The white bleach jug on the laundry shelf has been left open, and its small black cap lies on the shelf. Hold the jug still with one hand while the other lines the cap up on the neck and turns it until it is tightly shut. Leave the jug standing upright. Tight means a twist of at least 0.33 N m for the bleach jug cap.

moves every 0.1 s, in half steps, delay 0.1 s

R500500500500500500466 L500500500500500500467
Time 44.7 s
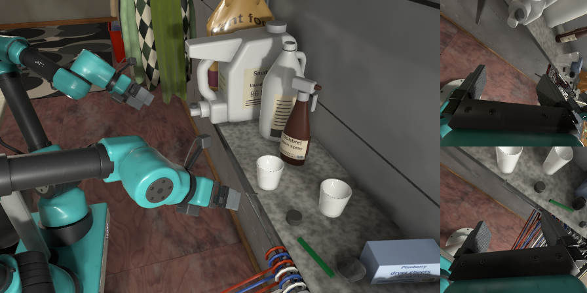C536 R498625373559568544578466448094 L439625480576565505550446432094

R503500501497498499500 L503500497498500501500
R504500501492492496500 L509498488492502501500
R511498500485484493500 L519496476484504502500
R515498501477478489500 L530492466475506501500
R522500503467468486500 L542484451465506502500
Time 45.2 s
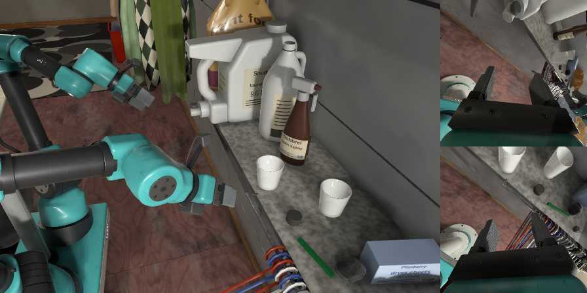C536 R501625373557570542582454465060 L444624474575565493549437439061

R527498505460456483500 L550476439456506501500
R532500506452448479500 L564466430448506497500
R534500505448442478500 L569456426441504496500
R536500504448436478500 L574446429440502494500
R538500505448434478500 L579438436440498492500
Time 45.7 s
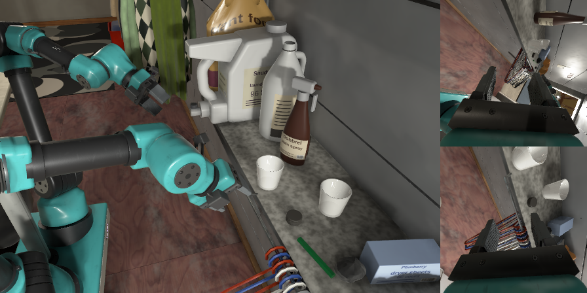C536 R510625375551578536571438534060 L462612455576550460545414477061

R536500504448434480500 L580434446441492489500
R534502505449430482500 L584430455442488487500
R534502505452428483500 L586428467442486487500
R534504505454430485500 L588428479444482486500
R532504506455426487500 L592424490444476486500
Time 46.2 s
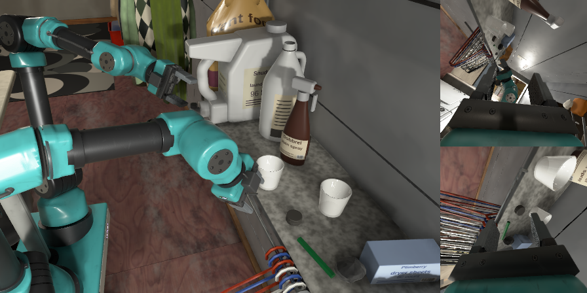C536 R518625376543585529527457587060 L483595446585520452535410526061

R532504506457424488500 L592426503443472489500
R532506506457424488500 L591430516443468489500
R529506504460424489500 L591436529445464488500
R527506505463422492500 L591442540443462491500
R529506504464422494500 L590450550442460493500
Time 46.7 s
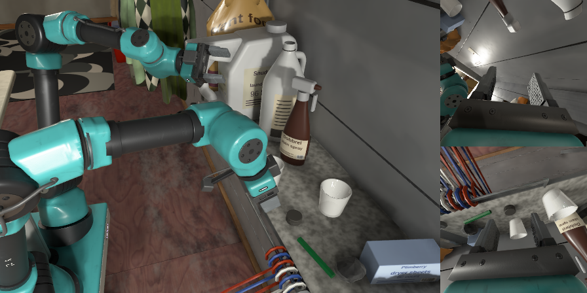C536 R526627377533592522456495590060 L508577452597491477511435575061

R527508505464420494500 L585460559443458495500
R525508506466420495500 L581472565444456497500
R525508506469418496500 L572486565445458501500
R525510506471418498500 L562496561450462503500
R523510505475418501500 L547504549459468504500
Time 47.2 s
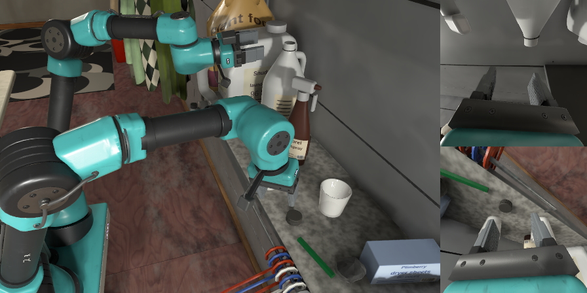C536 R533629378523596514407518533060 L528570468597490522476481595061

R523512505475416502500 L537510538466474506500
R521512505477416502500 L523508523476482504500
R521512505480416503500 L514506516484490502500
R518510504481416505500 L507504508492494501500
R519512506483414506500
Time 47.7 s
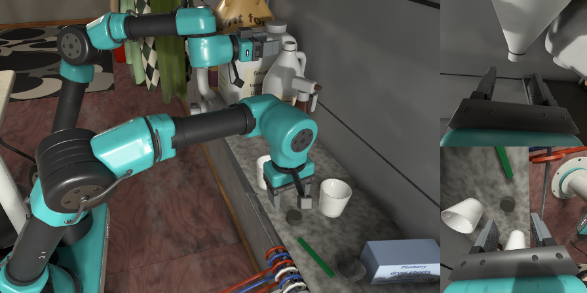C536 R540632380510599506417512446060 L535572475592500538462500592061

R517512505488420507500 L500500500498500501500
R515512505490426508500
R512510504492436507500
R510508503494448506500
R507506502495462504500
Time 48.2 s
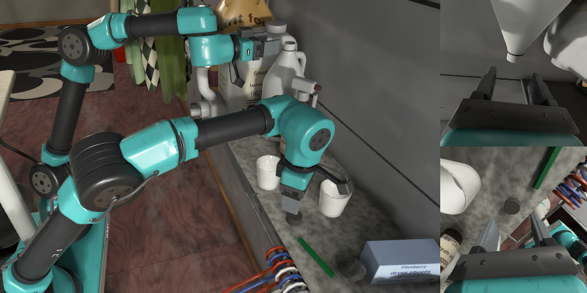C536 R543635380502600501458502409060 L535572475592500538462500592061

R504504501497476503500
R503502501499488503500
R500500500500496500500
R500500500500498500500
hold
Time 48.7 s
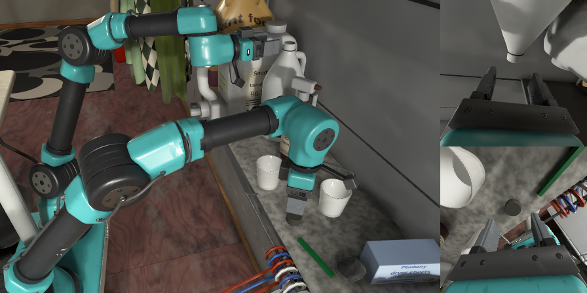C536 R544635381500600500470500405060 L535572475592500538462500592061

hold
hold
R500502500 L503500501
R500506500 L507500502
R502512499 L515500505
R502524499 L525502510
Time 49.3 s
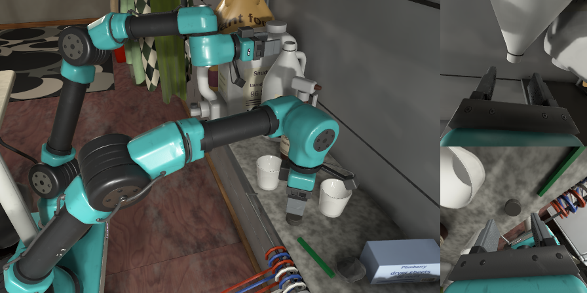C536 R544636381500600500470500405060 L536572475593500538462500593061

R503534501 L535502515
R502540499 L543504519
R502542499 L545502520
R502540499 L540502516
R501532502 L533500514
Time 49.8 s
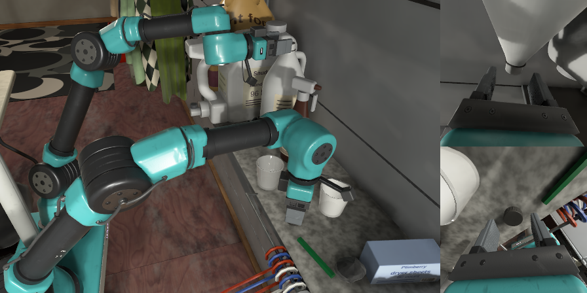C536 R544646381500600500469500405060 L546573479592500538462500592061

R500522500 L522500509
R500514500 L515500505
hold
hold
hold
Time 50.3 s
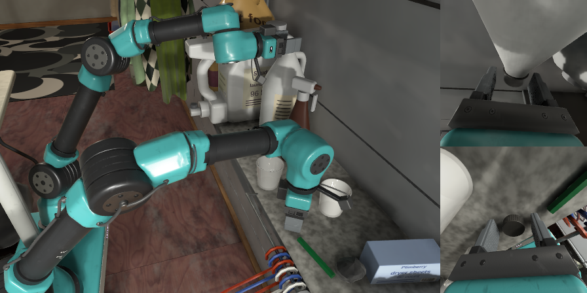C536 R544650381500600500470500405060 L551573481593500538462500593061

R500500500500500500496 L500500500500500500496
hold
R500500500500500500496 L500500500500500500496
hold
R500500500500500500496 L500500500500500500496
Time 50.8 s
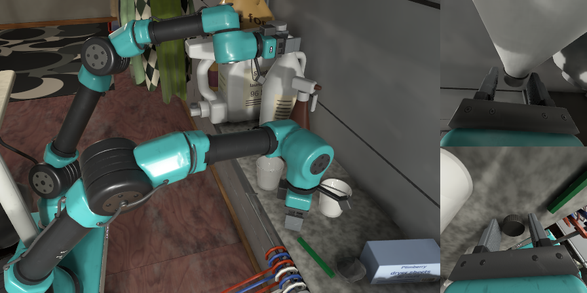C536 R544650381500600500470500405052 L550573481593500538462500593054

hold
R500500500500500500496 L500500500500500500496
hold
R500500500500500500496 L501500502500500500496
hold
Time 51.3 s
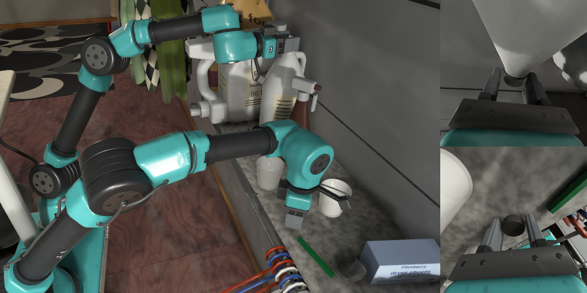C536 R544650381500600500470500405040 L551573481593500538462500593042

R500500500500500500496 L500502500500500500496
hold
R500500500500500500496 L500500500500500500496
hold
R500500500500500500496 L500500500500500500496
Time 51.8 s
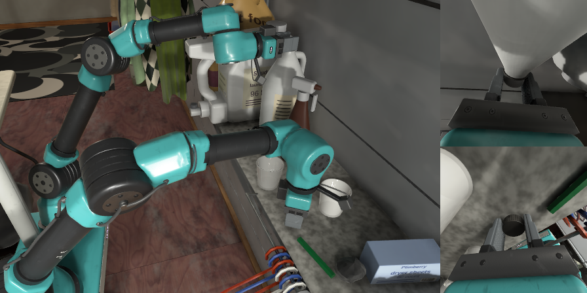C536 R544650381500600500470500405037 L551573481593500538462500593034

hold
L500500500500500500496
hold
hold
R500494500 L500498500
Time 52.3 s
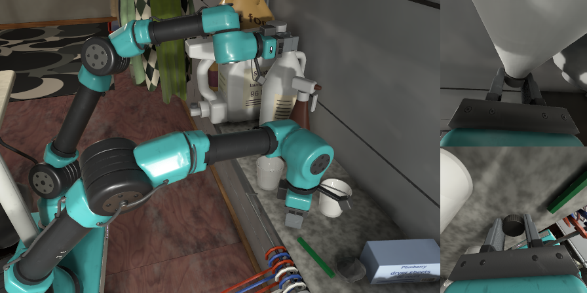C536 R544650381500600500470500405036 L551573481593500538462500593032

R500486500 L500496500
R500472500 L500492500
R500462500 L498488501
R498458501 L498486501
R500460500 L500486500
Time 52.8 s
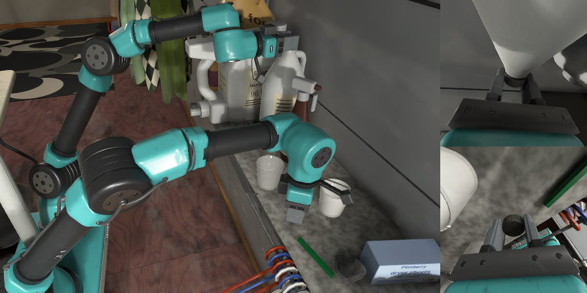C536 R544644381500600500470500405036 L550572481593501538462500593032

R500468500 L500488500
R500482500 L500492500
R500492500
R500498500
hold
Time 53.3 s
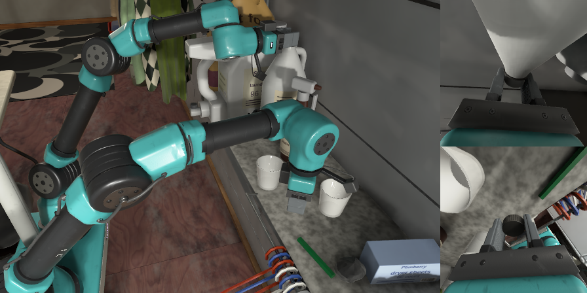C536 R544638381500600500470500405036 L550570481593500538462500593032

hold
L492498496
L483498493502502499500
L467498486502504499500
L453498481500506500500
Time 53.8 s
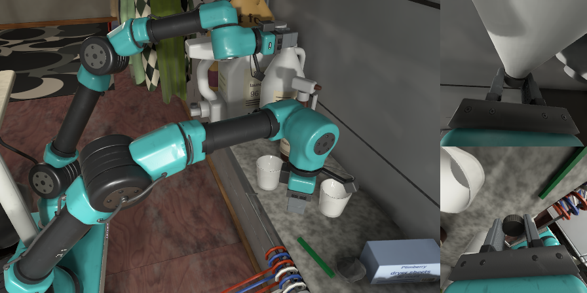C536 R544638381500600500470500405036 L548570480593500537463500593032

L442496474498508501500
L439498473500510500500
L443500472500512500500
L452502473500514500500
L464506477500514500500
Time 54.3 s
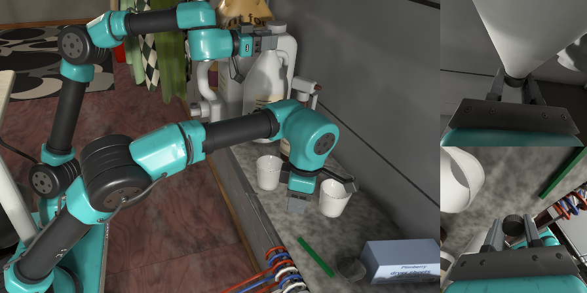C536 R544638381500600500470500405036 L533570473596500528472500596032

L477508483502510499500
L488510490502506499500
L494508496
L500506500
L500502500
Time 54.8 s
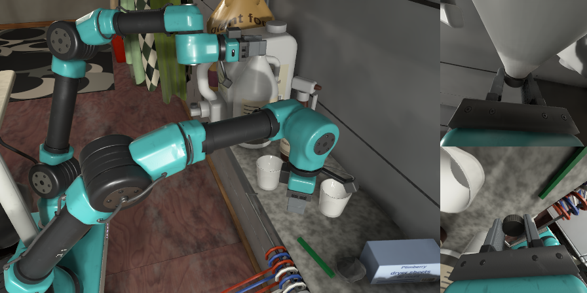C536 R544638381500600500469500405036 L528573470598500522478500598032

L500502500
hold
hold
R498494501 L502504499498500501540
R497488503501498497500 L502506499498500501540
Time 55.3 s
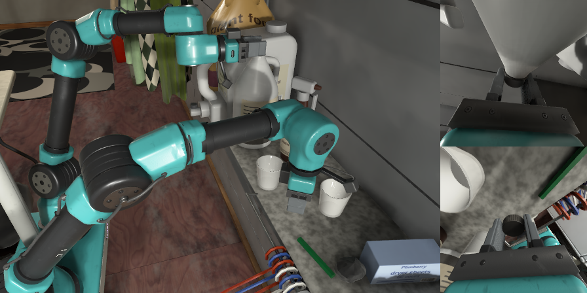C536 R544638381500600500470500405036 L528573470598500522478500598032

R492478507501494496500 L502512499500500500540
R489470510502492495500 L503514501500500500540
R484460514502490495500 L503520501499500503540
R478450516504488492500 L502528499499500504534
R473440518503484490500 L500534500499500504500
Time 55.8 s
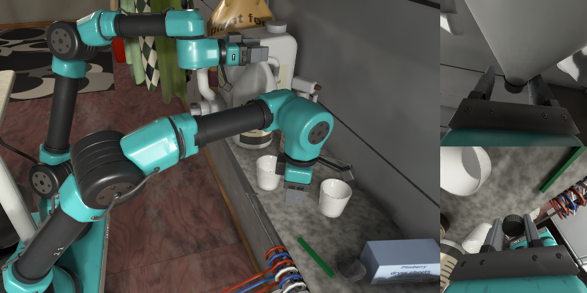C536 R541630383504600502476503403036 L529577470598501522478500598074

R469432520505482490500 L500538500498500505500
R464424519504480488500 L501538502498500507500
R460420519506480487500 L502534499500500506500
R456418518506478487500 L501524502499500504500
R453418517503478486500 L500516500499500503496
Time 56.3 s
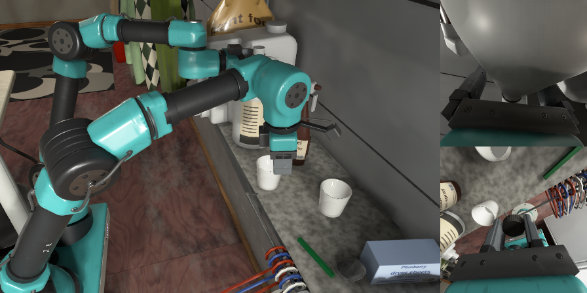C536 R532610389515599508494508401036 L529586470597506522478500598094

R450420516503478486500
R452426515505478485500 L502502499500500500496
R451430518504478488500
R452434526502478489500 L500500500500500500496
R457444535500478489500
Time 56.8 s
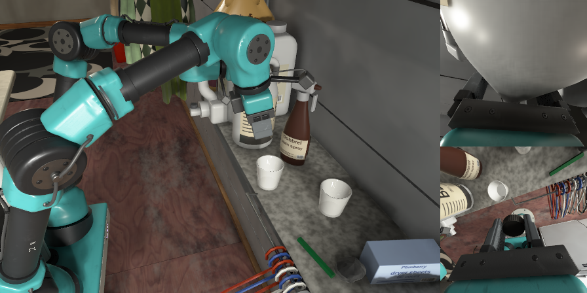C536 R518589393525596515517511402036 L529588470597507522478500598083

R460450542500478489500 L499500498500500500496
R465458551499478492500 L497500497
R466464559498478494500 L492500495503500497496
R468474571496480495500 L483496489504500492500
R468478582496480495500 L478496485507500491496
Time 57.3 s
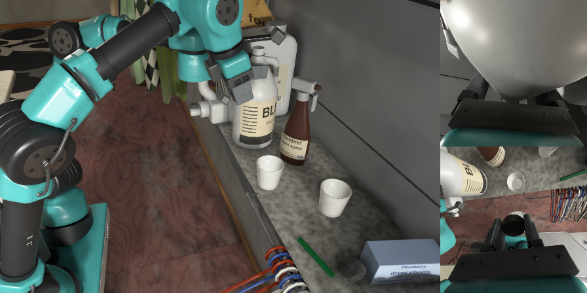C536 R508577407529594519537508407036 L528587470597504522478499598080

R467484586494478496500 L470496481509500488500
R467486584494480496500 L464496477510500486496
R463486581494482496500 L460496472512500485500
R463490575494482496500 L460498472511500483505
R467492563496484495500 L458498473511502483500
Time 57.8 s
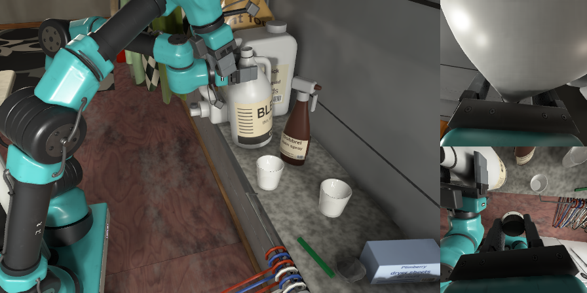C536 R498572431530594519555500417036 L518585463597488522477493597077

R471492555497486497500 L458500473511502483500
R475494543497490499500 L463502475510500486500
R480496533497492499500 L468504477508500487505
R487496522 L474506482505500490500
R493498515499496498500 L483506487504500494500
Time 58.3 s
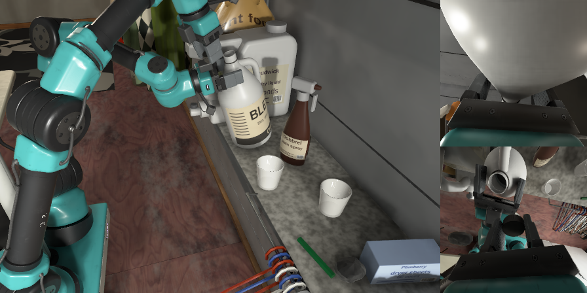C536 R492571442530593520562497422036 L509585457594473520476487596075

R498500507 L491506493
R498500501500500500500
hold
hold
hold
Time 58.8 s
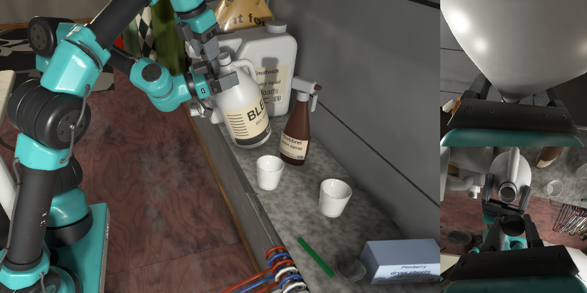C536 R491571443530593520563496422036 L508585456594471519476486596076

hold
hold
hold
hold
R503500503
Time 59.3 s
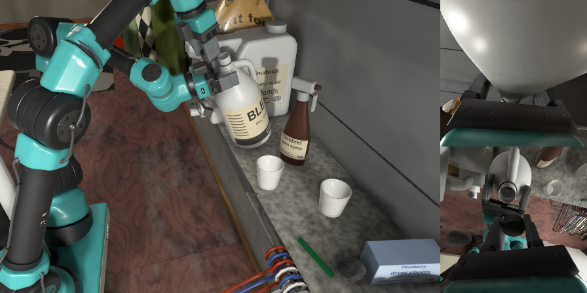C536 R491571443530593520563496422036 L508585456594471519476486596076

R507500508
R514502514
R519502519
R525502523
R528500524
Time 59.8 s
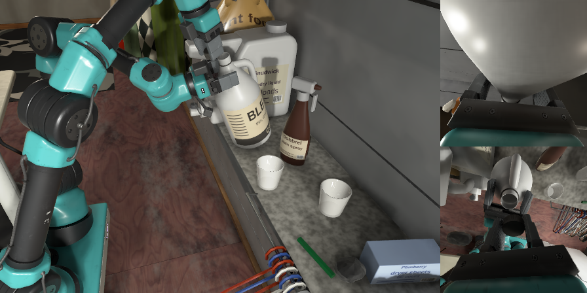C536 R495571446530593520563496422036 L508585456594471519476486596076

R525502523
R519502519
R513504512
R507506508
R503504503
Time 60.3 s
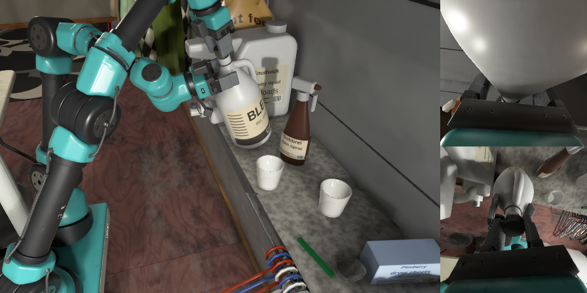C536 R500572451530593520563496422036 L508585456594471519476486596076

R503506501
R503506501
R502506499
R503508501
R503506501
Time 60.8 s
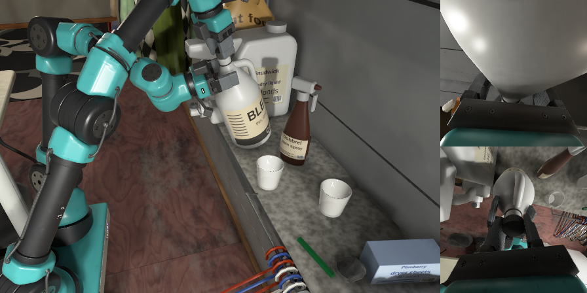C536 R501573451530593520563496422036 L508585456594471519476486596076

hold
R500502500
hold
hold
hold
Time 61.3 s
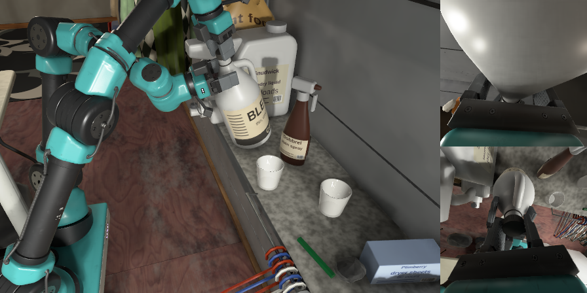C536 R501574452530593520563496422036 L507585456594471519476486596076

R503504501
R503506503
R503508503
R503510503
hold
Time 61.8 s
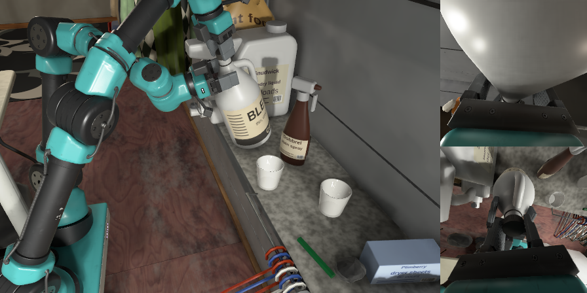C536 R501574452530593520563496422036 L507585456594471519476486596076

hold
R503504501
R500500500
R497498499
R497496499
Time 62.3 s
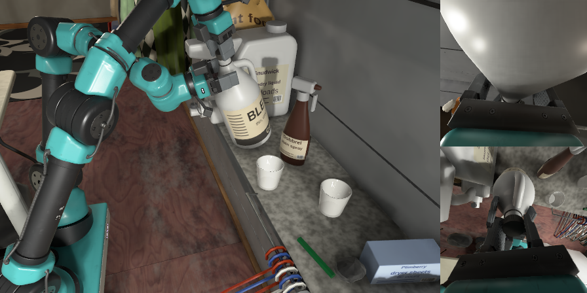C536 R500574452530593520563496422036 L507584456594471519476487596076

hold
hold
R500502500
R503506501
R503506501
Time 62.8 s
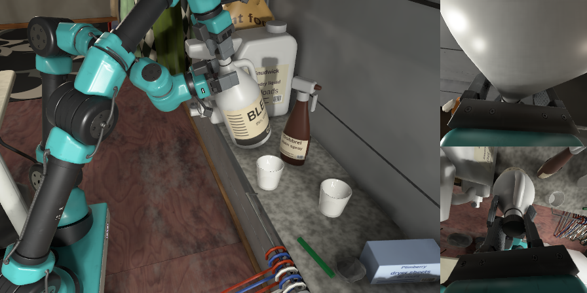C536 R500574452530593520563496422036 L508584456594471519476487596076

R503506501
R503506501
R503506501
hold
hold
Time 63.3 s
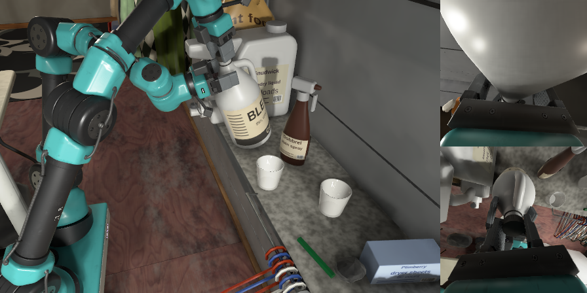C536 R501575452530593520563496422036 L508584456594471519476487596076

hold
R501504502500504500500
R503506501503508501500
R503504501506516504500
R502504499508526505500
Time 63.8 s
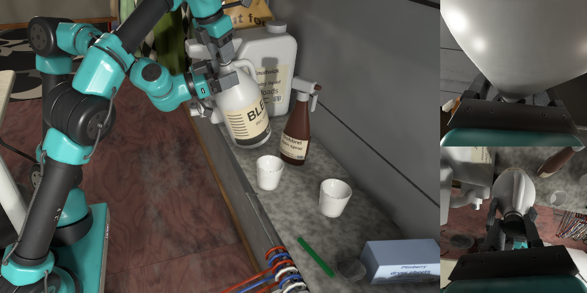C536 R501576452530593520558499418036 L508584456594471519476486596076

R500504500514544510500
R500502500520562514500
R502502499523578517500
R502502499528590520500
R501502497529596521500
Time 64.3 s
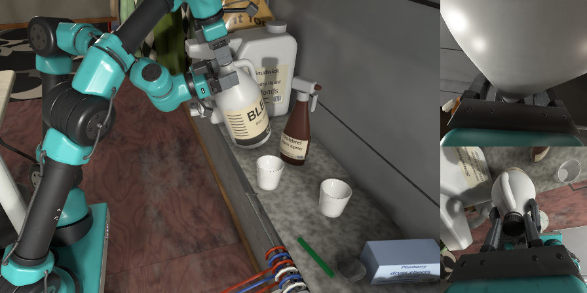C536 R501576452530593520490524404036 L508584456594471519476486596076

R501502497529596521500
R499502498529598521500
R499502498529598521500
R499502498527598522500
R499502496528598524500
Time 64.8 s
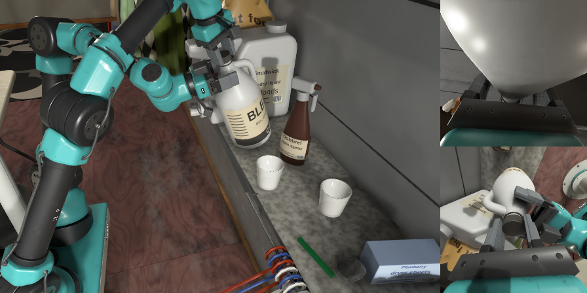C536 R501576452531593521421537451036 L508584456594471519476486596076

R499502496530598523500
R499502496530596523500
R497502499528596524500
R497502499528598524500
R497502499530596523500
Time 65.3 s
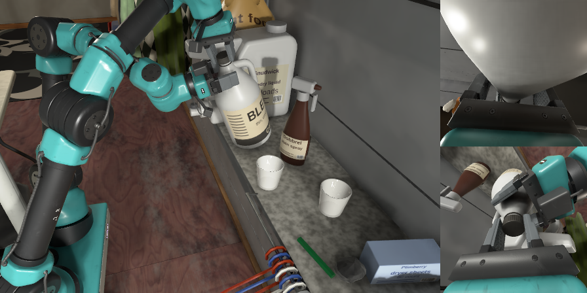C536 R501576452531593520412521543036 L507584456594471519476486596076

R499502498532596523500
R499502498532596523500
R498502501530596523500
R498502501530598523500
R498502501529594521500
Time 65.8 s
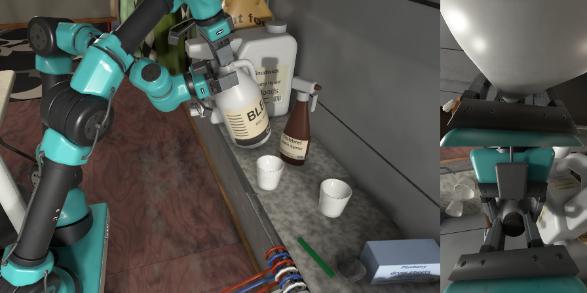C536 R501577452531593520479486597036 L507584456594471519476487596076

R500502500531596521500
R500500500530598523500
R500500500530596523500
R498500501529594521500
R497500499523576517500
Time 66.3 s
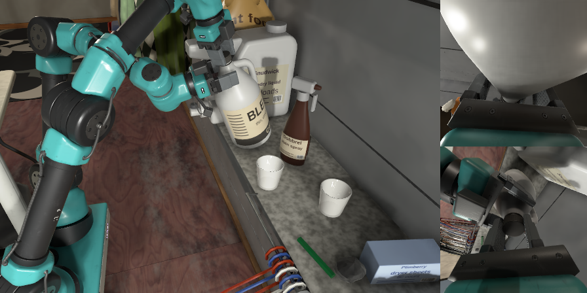C536 R501577453531593521564464568036 L507584456594471519476487596076

R497500499515556514500
R499500498510536509500
R497500499505524507500 L500508500498500501500
R499500498504516505500
L503508503
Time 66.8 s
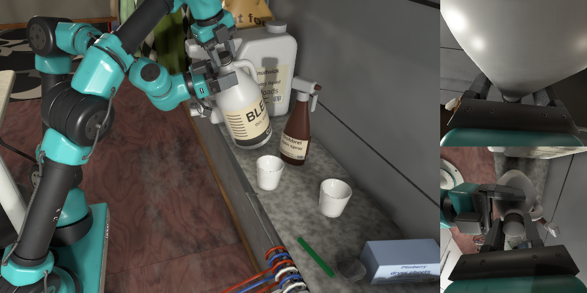C536 R501577453531593520583463542037 L507584456594471517478485596075

R499500498
hold
R499500498501504504515 L504508505496496501505
hold
hold
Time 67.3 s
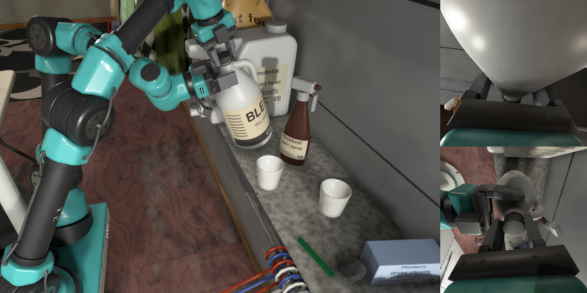C536 R501577452530593520584464540049 L507584456594471518477486596075

hold
hold
R498498501
R497494499
R495488493499500498500
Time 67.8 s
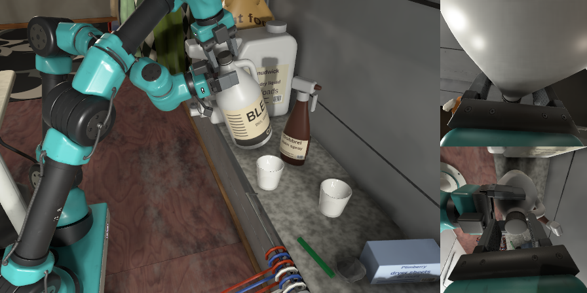C536 R501576452530593520585465540052 L507584456594471519477486596075

R493482488501500497500
R490476478504500494500
R486474467507500489540 L502508499
R481474454508500487540 L505508502497500503500
R478478444510500486540 L513508508496500506500
